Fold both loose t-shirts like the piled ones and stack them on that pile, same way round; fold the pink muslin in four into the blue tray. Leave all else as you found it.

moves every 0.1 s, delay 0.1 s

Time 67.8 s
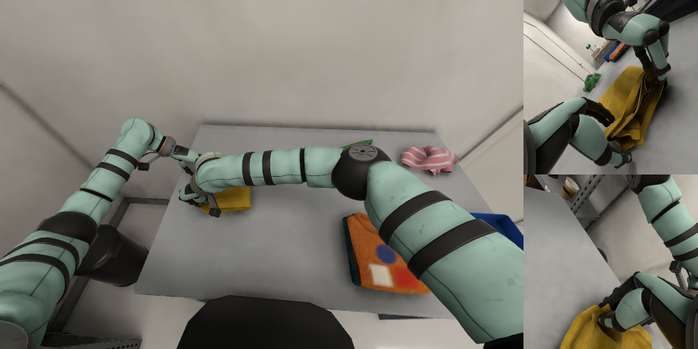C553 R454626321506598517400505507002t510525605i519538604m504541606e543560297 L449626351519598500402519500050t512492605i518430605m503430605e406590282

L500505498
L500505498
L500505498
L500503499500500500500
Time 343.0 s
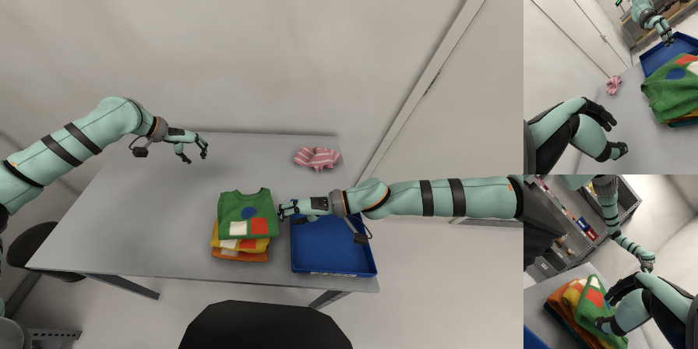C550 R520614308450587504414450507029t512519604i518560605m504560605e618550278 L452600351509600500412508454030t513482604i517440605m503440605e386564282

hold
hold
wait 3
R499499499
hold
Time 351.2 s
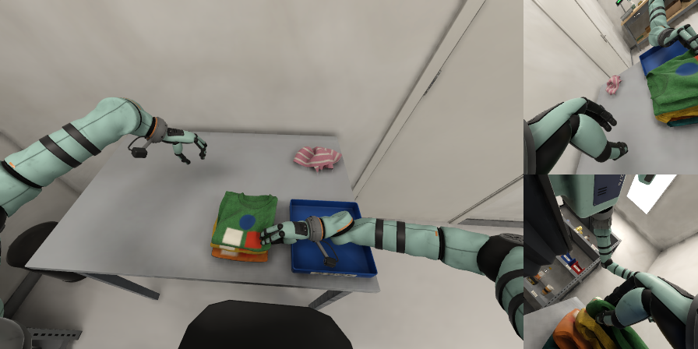C550 R504623298418557494443418496006t513525606i518543606m504543607e609585273 L452600351509600500412508453030t513482604i517440605m503440605e386564282

Rt500495499i500515500m501513499
Rt500494499i499515498
Rt500497499i500506498m500504499
Rt500499499i500500499
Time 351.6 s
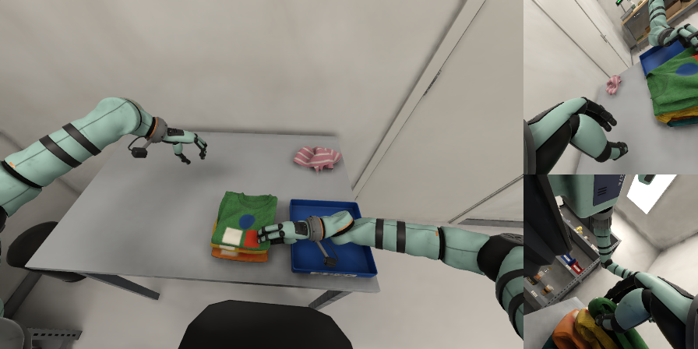C550 R504623298418557494443418496024t512521605i518558606m504557606e609585273 L452600351509600500412508453030t513482604i517440605m503440605e386564282

Rt500501500i500497500
hold
R500498499
R501497499
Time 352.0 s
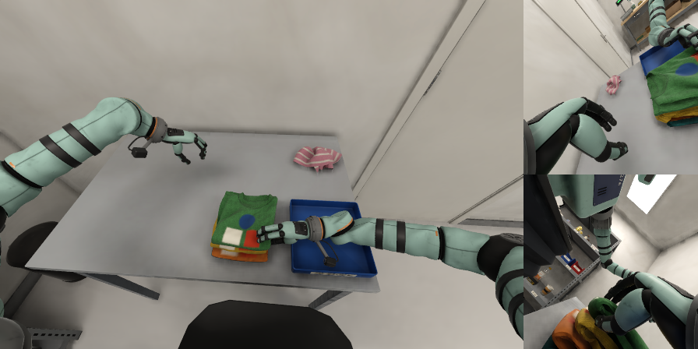C550 R504623298418557494443418496025t512521604i518558605m504558605e609585273 L452600351509600500412508453030t513482604i517440605m503440605e386564282

hold
R502497499
R504497499
R506498499
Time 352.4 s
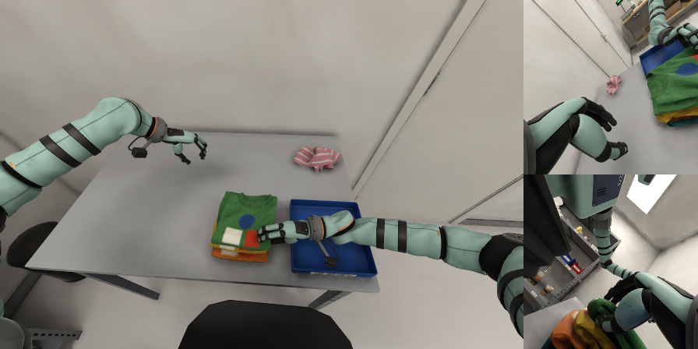C550 R504622298418557494443418496024t512521604i518558605m504558605e610584273 L452600351509600500412508453030t513482604i517440605m503440605e386564282

R507499499
R509499499
R511499500
R513500500
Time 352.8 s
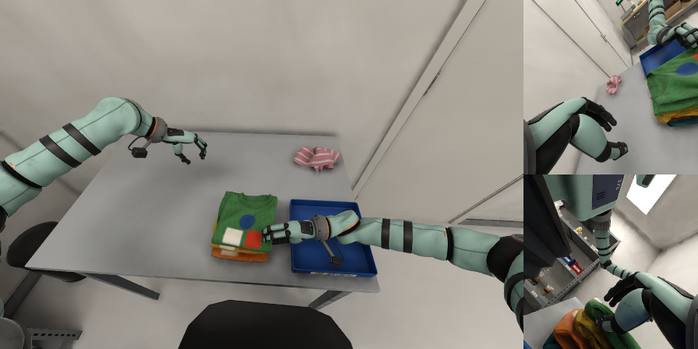C550 R508622298418557494443418496024t512521604i518558605m504558605e611583272 L452600351509600500412508453030t513482604i517440605m503440605e386564282

R515499499
R516496499501501498500
R518492500501503495500
R520487501500505492500
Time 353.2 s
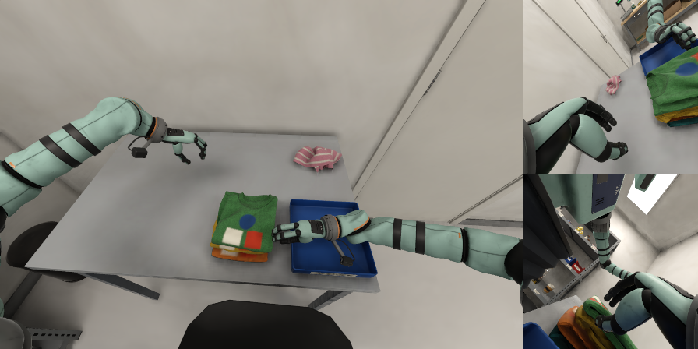C550 R515622298420559496441419497024t512521604i518558605m504558605e615580269 L452600351509600500412508453030t513482604i517440605m503440605e386564282

R518485500500505491500
R510490499
R503496499
R500498500500500500500
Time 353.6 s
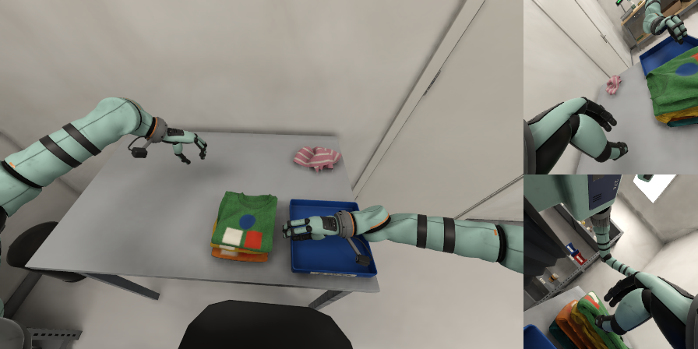C550 R521618299425567500433425500024t512521604i518558605m504558605e622571267 L452600351509600500412508453030t513482604i517440605m503440605e386564282

hold
hold
B500498500
B503490500
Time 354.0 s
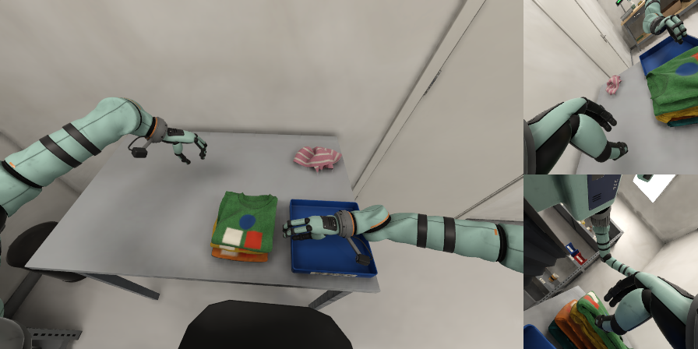C550 R521618299426567500433426500024t512521604i518558605m504558605e622571267 L452600351509600500412508453030t513482604i517440605m503440605e386564282

B507475500
R505500500 B510462500
B512454500
B512453499
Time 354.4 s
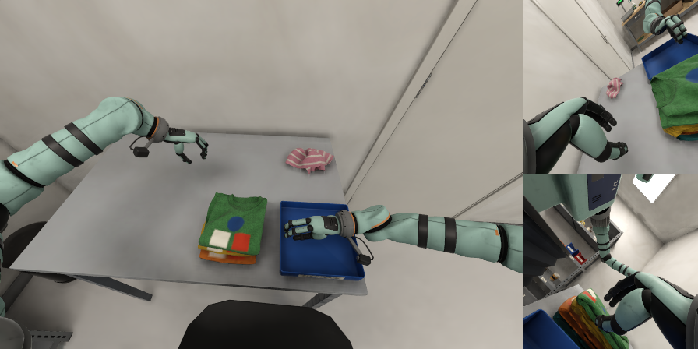C550 R522618299426567500433426500024t512521604i518558605m504558605e622571266 L454600352510600500412508453030t513482604i517440605m503440605e386564282

B510458499
B507470500
B504487500
R492497498
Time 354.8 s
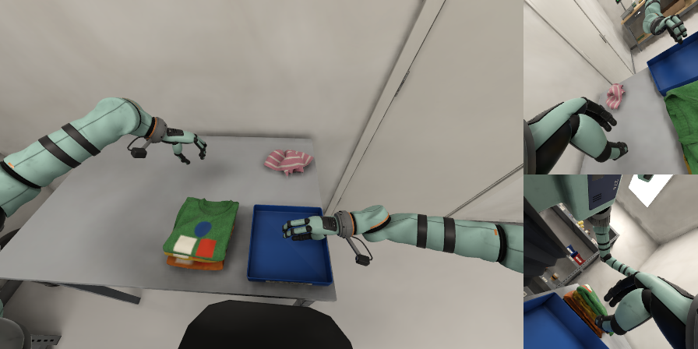C550 R519618299425566500434425500024t512521604i518558605m504558605e618571266 L451600351508600500412507453030t513482604i517440605m503440605e382564281

hold
L499499500500500500500
hold
hold
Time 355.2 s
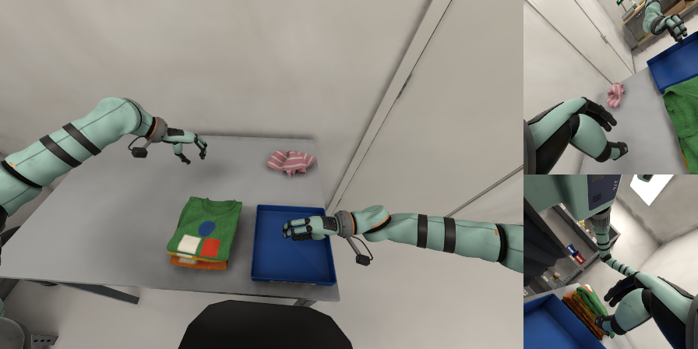C550 R521618299426567500433426500024t512521604i518558605m504558605e623571267 L452600351509600500412508453030t513482604i517440605m503440605e388564282

hold
hold
L498499498
hold
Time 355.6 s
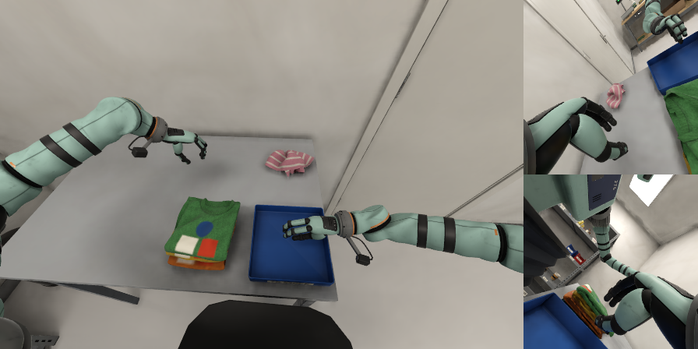C550 R521618299425567500433425500024t512521604i518558605m504558605e622571266 L452600351509600500412508453030t513482604i517440605m503440605e386564282

Rt500497500i500502500m500502500
R503497503500502497500 L503498500
R505494508499503494500i500502500 L505498502501499501500
R507493514499505491500 L508499503501498502500
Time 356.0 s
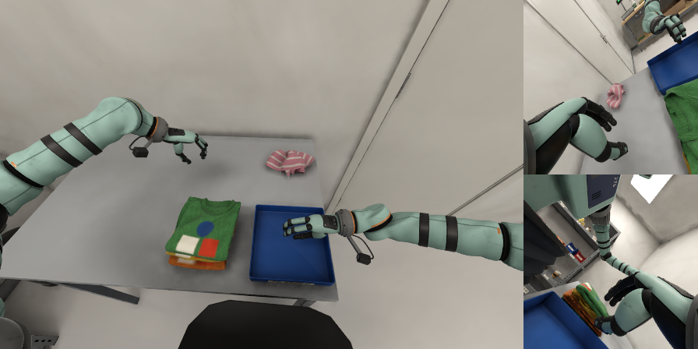C550 R521617300428569501431428502028t512519604i518559605m503560605e622570267 L453600352509600500412508453030t513482604i517440605m503440605e386564283

R508492518499507488500 L510500503501498502500
R510491521498508486500 L512500504501498502500
R511492524498509486500 L513501505502497502500
R511493526499510486500 L515502506502497502500
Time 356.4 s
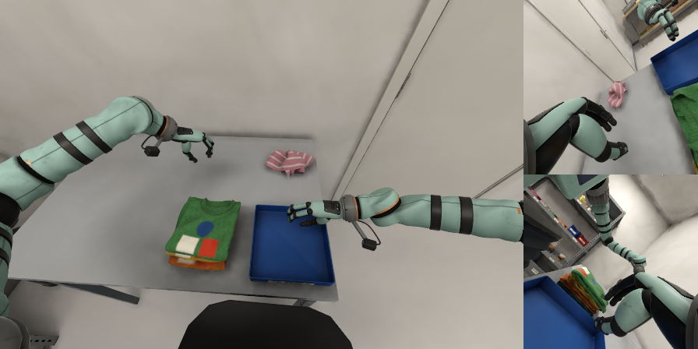C550 R526615309442581506419442511029t512518604i518560605m503560605e623559270 L457601354505600502413506450030t513482604i517440605m503440605e389564285

R511493527499511487500 L516503506502497502500
R512494527498511488500 L516503506502497502500
R512495527498511489500 L517503507502497502500
R512496528499511489500 L517505507502497501500
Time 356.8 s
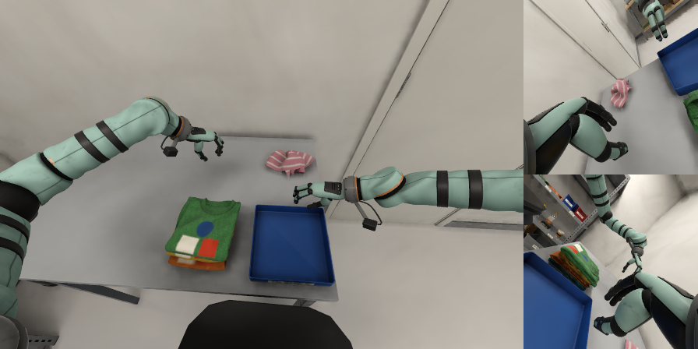C550 R531613322460591511413458527029t512518604i518560605m503560605e620546276 L464603357502600504416504446030t513482604i517440605m503440605e393566290

R513497529499512490500 L518505507502498501500
R513497530500512492500 L518506507502497501500
R513498530500512493500 L519506507503497500500
R513499530500512495500 L519506507503497500500
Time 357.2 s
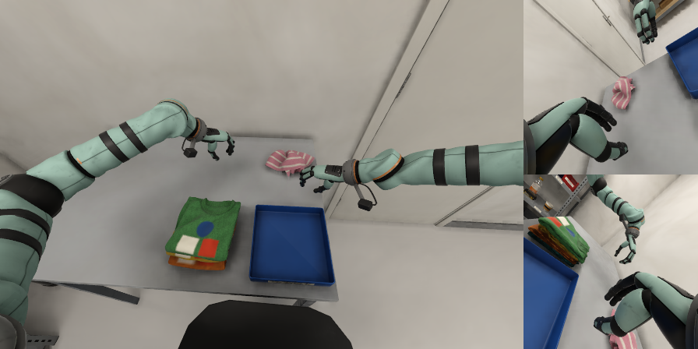C550 R538613336475595516415470543029t512518604i518560605m503560605e615536281 L472606361501600507418504443030t513482604i517440605m503440605e400568294

R513499531501513496500 L519507508502497500500
R514501531501513496500 L521509508503497500500
R514503532501514496500 L522512509503496500500
R514506534501515497500 L523515509503496500500
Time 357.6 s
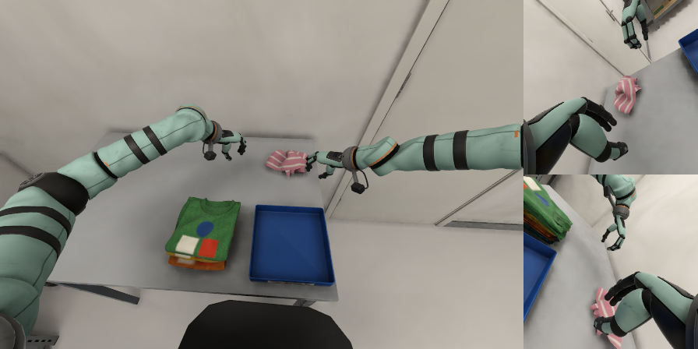C550 R544614350484597520423475559029t512518604i518560605m504560605e610533285 L481611365500599510421506439030t513482604i517440605m503440605e407571298

R514509535501515497500 L524517509503497500500
R514511535501515497500 L525519509503497499500
R514512536502515497500 L525520510503497499500
R513513533502515498500 L524519509503497499500
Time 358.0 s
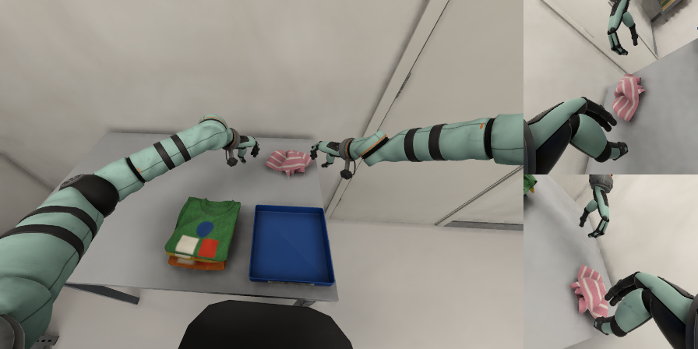C550 R551618367493597523437478575029t512518604i518560605m504560605e602535291 L492619370500599513424509436030t513482604i517440605m503440605e418576300

R512512529502513498500 L521517508503497499500
R509508522502510498500 L516514505503497499500
R505505515501507499500 L511509503
R502503507501504499500 L506504501
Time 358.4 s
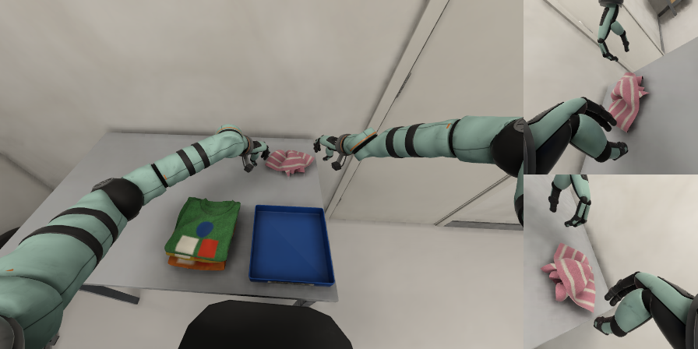C550 R556623379500597526451478584029t512518604i518560605m504560605e594540295 L500627374501599517427512433030t513482604i517440605m503440605e428581301

hold
hold
R500499498500500500500
hold
hold
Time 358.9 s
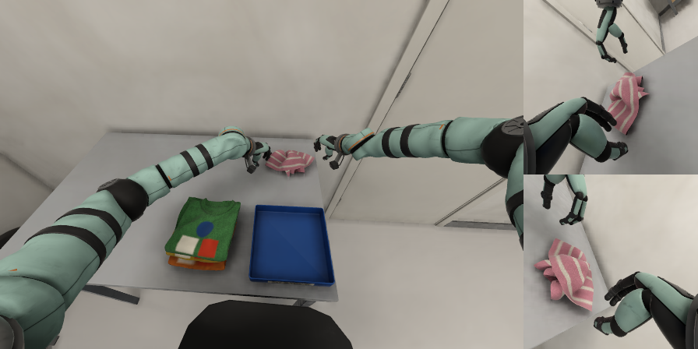C550 R557624380501597526453478585029t512518604i518560605m504560605e593542296 L501628374501599517427512433030t513482604i517440605m503440605e430582302

hold
R499498498 L499498499
L498498499
hold
hold
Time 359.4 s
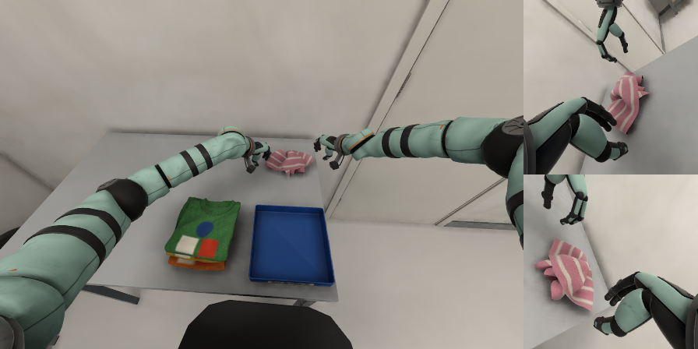C550 R556624380501597526453478585029t512518604i518560605m504560605e593542296 L501628374501598517427512433030t513482604i517440605m503440605e430582302

L500498499
hold
R499500497501499502500t500497500i500504500m500504500 L500498500500499499500
R499503494503498504500 L502499501500498498500
R500505492505498507500m500503500 L504499502500498497500
R501506491508497510500i500501500 L505500504500497495500
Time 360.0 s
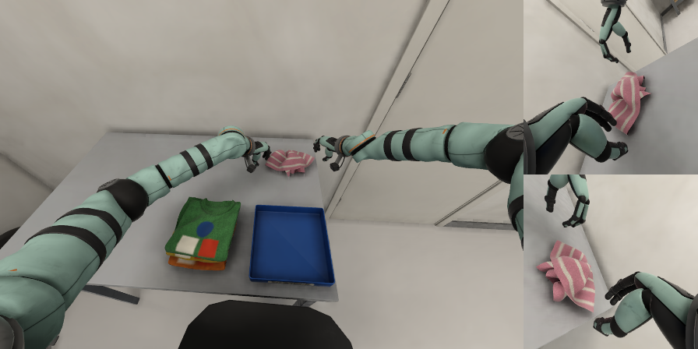C550 R556625379498596528452475584034t512516604i518563605m503563605e596545295 L502628375502599517428513432030t513482604i517440605m503440605e431582302

R502508491510496511500 L506501506499495494500
R503509493511496512500 L507502507499494494500
R502509494511496512500 L507503507500493495500
R502509495511496510500 L507505507500493496500
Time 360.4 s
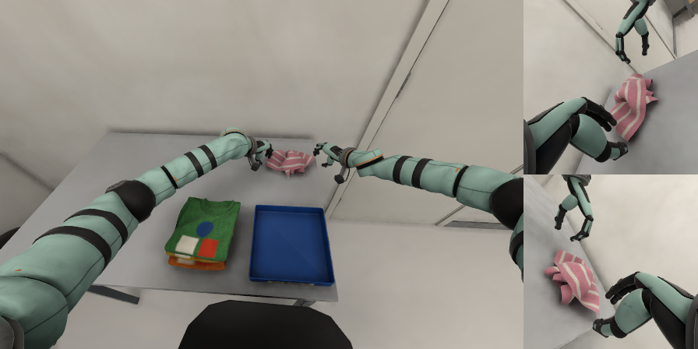C550 R556628376481590539453457577036t512515604i518564605m503564605e607565285 L504629378509598516434518427030t513482604i517440605m503440605e434583302

R502509497511497509500 L506507507500493497500
R500509499510497508500 L506508507500492498500
R497509503509498507500 L506510507500492499500
R492508511508499506500 L506514507501492500500
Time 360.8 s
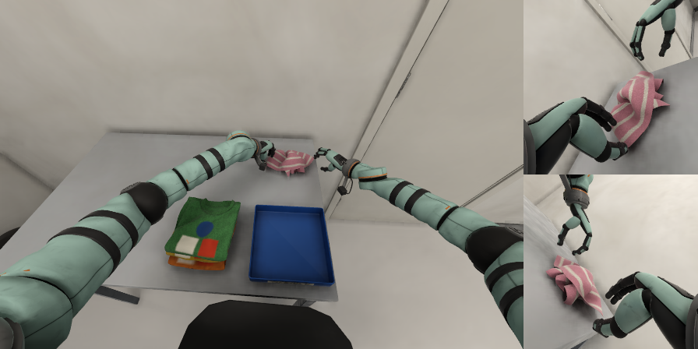C550 R556632376467580550456440567036t512515604i518564605m503564605e605586275 L508632382512598517444520420030t513482604i517440605m503440605e440584302

R488506515506499504500 L504516506501493500500
R487503514 L501515503
R489501511 L500511500
R492499507 L500506499
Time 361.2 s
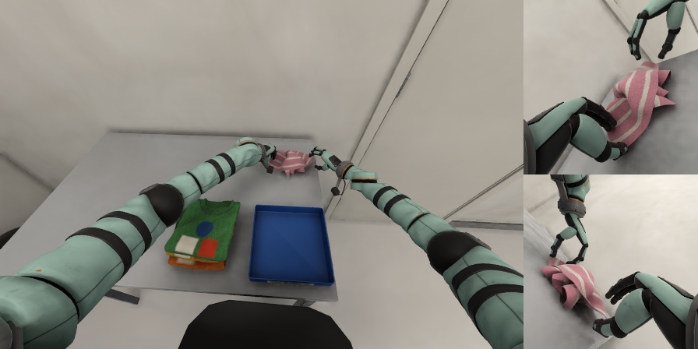C550 R552636382461573556459432561036t512515604i518564605m503564605e593593278 L510640385510598518451521415030t513482604i517440605m503440605e449585301

R495498504 L499503498
hold
hold
hold
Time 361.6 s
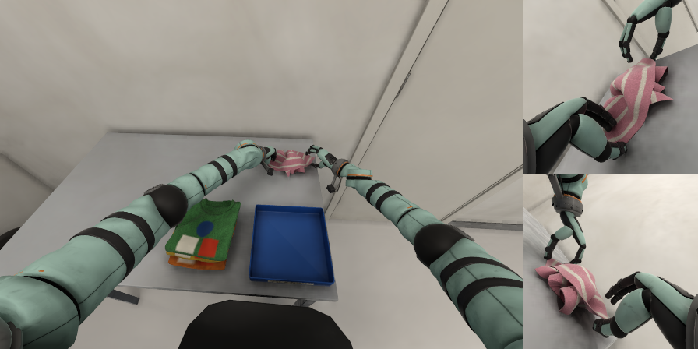C550 R550636385462573556459432561036t512515604i518564605m503564605e589592282 L510642386510598518451521415028t513480604i517440605m503440605e451585301

hold
Rt501503500i500498500m500497500 L500502500501500500500t500499500i500502500m500502500
R500498500t501505500i500495500m500494500 L500502500502500499500t500496500i500505500m500505500
Ri500495500 L500502500502500499500
R500499500t500505500i500495500m500494500 L500502501503500499500i500505500m500505500
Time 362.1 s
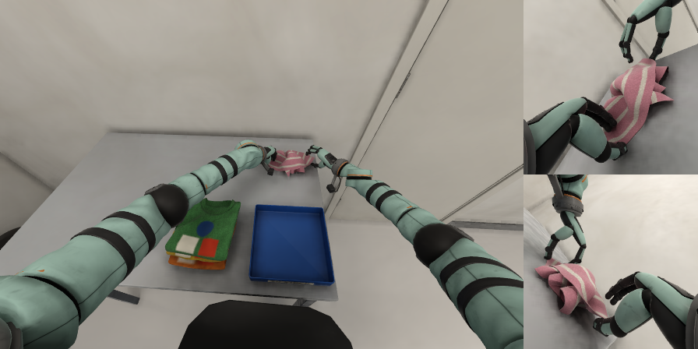C550 R550636386462573556459432561032t513518604i518562605m503561606e589592282 L510642386511598519451522415027t512480604i517441605m503442605e451585301

Rt500504500i500495500m500494500 L501501501503500498500t500497500i500505500m500505500
Rt500504500i500495500m500494500 L500501501502500498500i500505500m500505500
R500498499t500504500i500495500m500494500 L500501500502500499500t500498501i500505500m500505500
Rt500504500i500495500m500494500 L500501500503500499500t500498501i500506500m500505500
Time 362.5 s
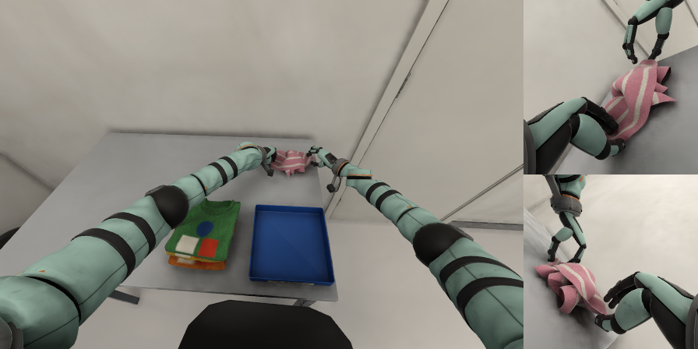C550 R550636385462573556459432561020t513523605i518555605m504554606e589592282 L511642387513597522452525416015t513475604i517448605m503448605e451586301

R500498499t500504500i500495500m500494500 L500501500t500498501i500506500m500505500
Rt500505500i500495500m500494500 L500501500502500499500t500497500i500506500m500505500
Rt500505500i500494500m500494500 Lt500496500i500506499m500505500
Rt500505500i500494500m500494500 L499501499t500496500i500506499m500505500
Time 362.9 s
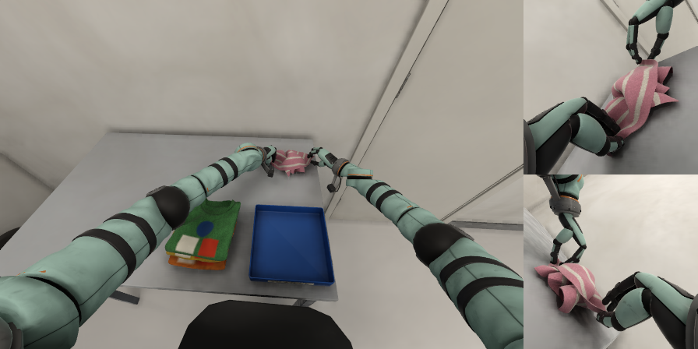C550 R551636385462573556459432561008t513527605i518550606m503547606e589592282 L511642388514596525452528417005t513471604i517454606m503454605e452586301

R500498499t500505500i500494500m500494500 Li500506499m500506500
Rt499505500i500494499m500495499 Lt500496500i500505498m500506499
Rt499506500i500493498m500496499 Lt500499500i500502499m500502499
Rt500507499 Lt500493498i499506498m501502498
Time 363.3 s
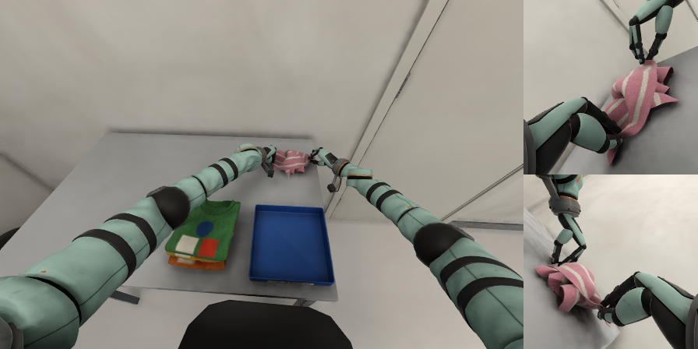C550 R551636385462573556459432561000t513531605i518544606m503541607e589592282 L511642388514596525452529417000t513469605i518457606m503459606e452586300

Rt500509497m501494497 Lt501488496i499509497m501504498
Rt501514495i499491497m501494497 Lt501485494i499512495m501506497
Rt501518493i498489495m501494497
Rm500496498
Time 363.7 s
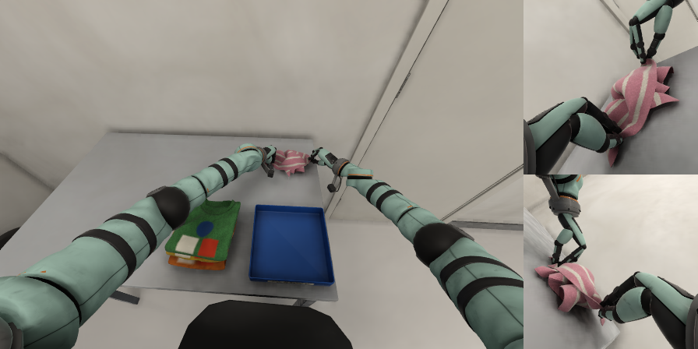C550 R551636385462573556459432561000t513534605i519542605m504537605e589592282 L511642388514596525452529417000t513468605i519458605m503460606e452586300

Rt502516494
hold
hold
hold
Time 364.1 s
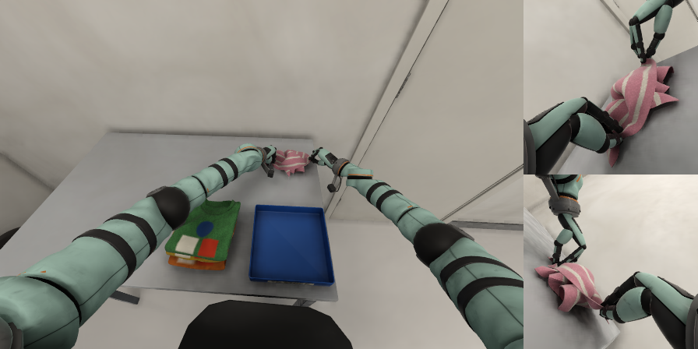C550 R551636385462573556459432561000t512535605i517542605m504535604e589592282 L511642388514596525452529417000t513468604i521459605m504460605e452586300

R500493499499502499500 L498494498500499500500
R500488499497504498500 L497486497500497500500
R500482498495505497500 L496477496500496500500
R499476497494506497500 L495471495500495500500
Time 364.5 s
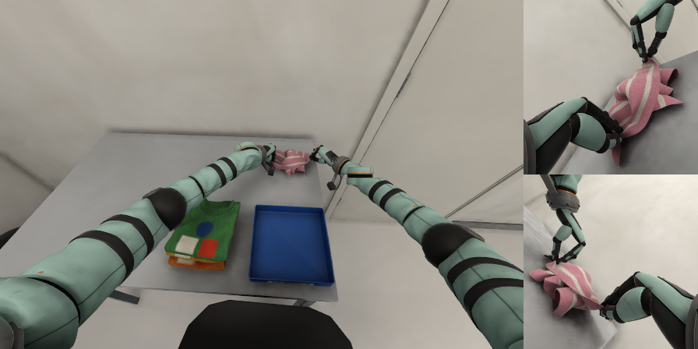C550 R551633385466576555460435565000t512535605i517542605m504535604e592591280 L510638387513596525455529416000t512468604i521459605m504460605e450587300

R499473495494507497500 L494467494500494500500
R499472494494508496500 L494466494500494500500
R498472494493508496500 L493466494500495500500
R498473494492507497500e510450515 L492468493500495500500e489496502
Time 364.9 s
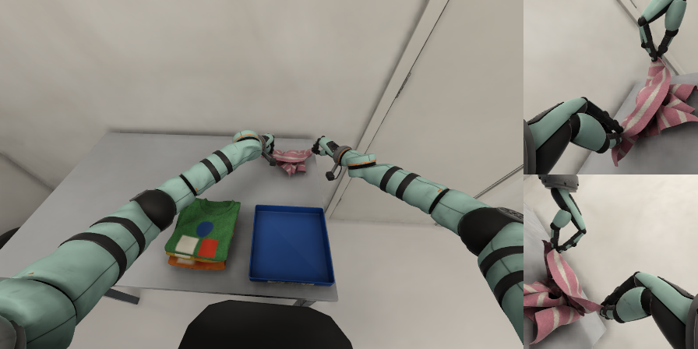C550 R551622384476582551465443575000t512536605i516542605m504535604e602578282 L508624385511596527462529412000t513468604i521459605m504460605e443588299

R498472493493506497500i500488495e506449514 L491468491500495500500
R497471491493506497500e503453511 L491468489499495500500
R494470487493506497500 L490469487498495501500
R492469485493505497500 L490469485498495501500
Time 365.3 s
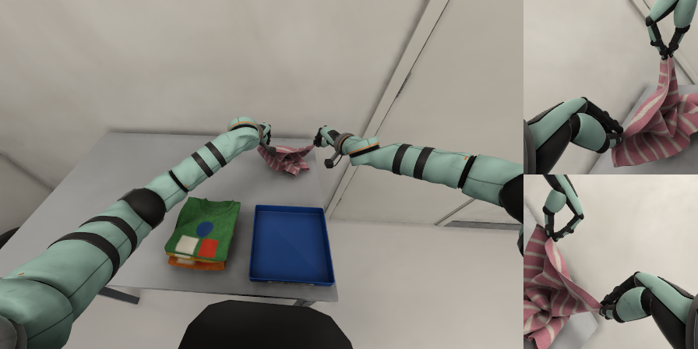C550 R550610380484588545471453583000t513536605i519542606m504535604e607558287 L504611381509596527469528409000t513467604i521459605m504460605e438587300

R491469485493505497500 L490469484497495501500
R490470484493505498500 L490470483497496501500
R490469483493505498500e496466501 L489470483497496501500
R490469482494505498500e495467500 L490470483497496501500
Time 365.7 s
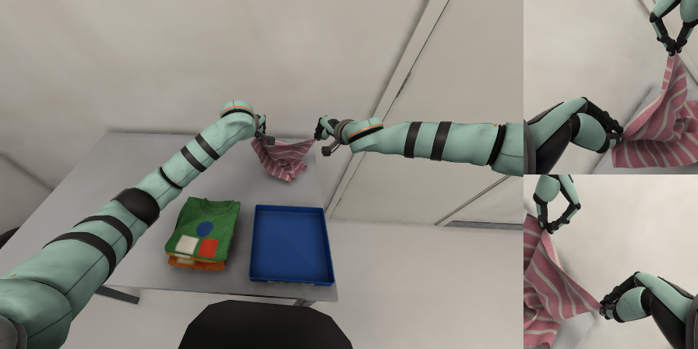C550 R547598373490593537477462590000t513536604i520542606m504535604e607541288 L500598374506597524475524406000t513467604i521459605m504460605e435587300

R490469482494506499500e495471499 L490470483497496501500
R491469483494506499500e492472500 L491470483497496501500
R491469484495506499500 L491470484498496501500
R491469483495507500500 L491470485498496500500
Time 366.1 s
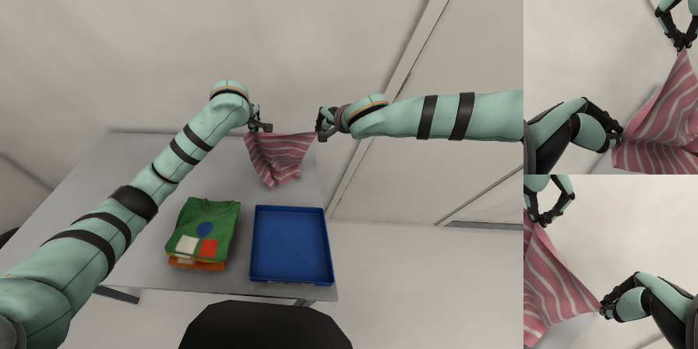C550 R544585366495595529485470594000t513537604i520542606m504535604e606528287 L495585367504598520481521404000t513467604i521459605m504460605e435585301

R491470482495507500500 L492471484498496500500
R492470483495507500500 L492471484498496501500
R492470483496508499500 L492470484499496501500e506489507
R492470482496508499500 L493471484499497501500
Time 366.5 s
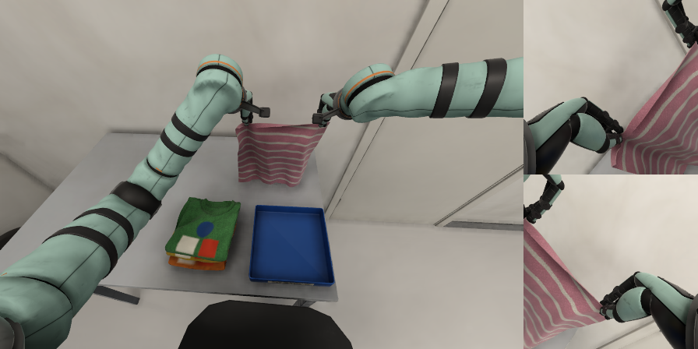C550 R541573358498597523496477597000t513537604i520542606m504535604e604518285 L491573361502598519487519403000t513467604i521459605m504460605e437582303

R493472483496507500500 L494473486499497500500
R494476485497506500500 L495477487499497500500
R496482488498505499500e492484496 L496482490e502490505
R497487492498503499500 L497487493499499501500e496489505
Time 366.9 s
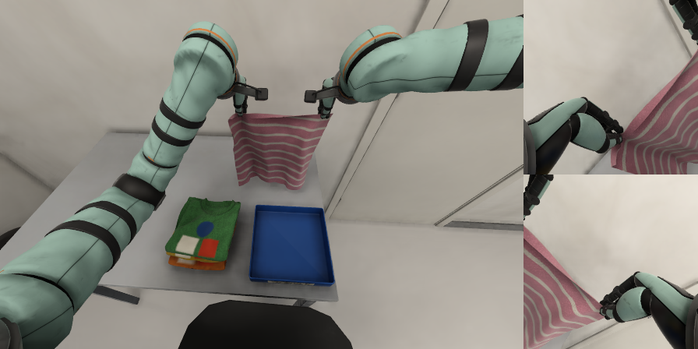C550 R539562351501598519506481598000t513537604i520542606m504535604e601509283 L489562355502598518491518402000t513467604i521459605m504460605e440578305

R498493496 L498493496e497493503
R499497498
hold
L500498498
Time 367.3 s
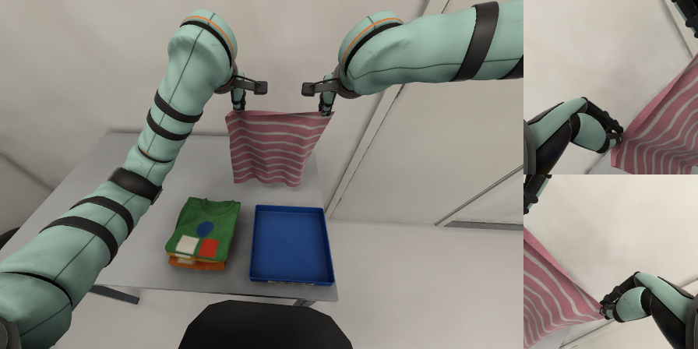C550 R538560350502599517508483598000t513537604i520542606m504535604e599506281 L488560354501598517492517402000t513467604i521459605m504460605e439575306

hold
hold
hold
hold
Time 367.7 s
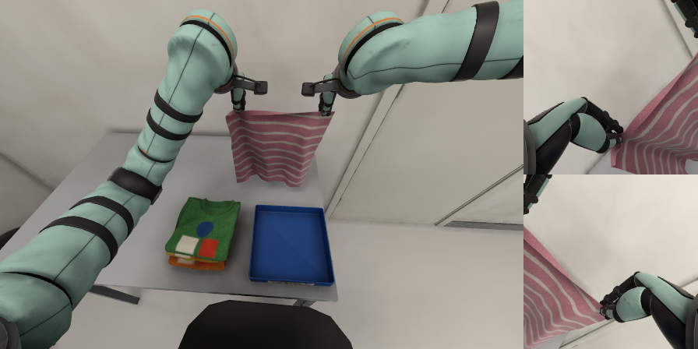C550 R538560350502599517508483598000t513537604i520542606m504535604e599506281 L488560354501598517492517402000t513467604i521459605m504460605e439575306

hold
L500499497
hold
hold
